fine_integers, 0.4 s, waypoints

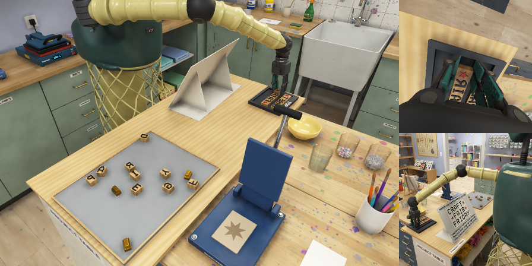R 770 353 46, 11 -1 -99, 99 2 11, 33. Base. Camera 1296 -905 770, -51 60 -62, 76 65 0
77015,35344,4606,21430,21792,1107,3278,0,0,0

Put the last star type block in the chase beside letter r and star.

77297,35323,3806,21972,22367,-24,2389,-7,0,2
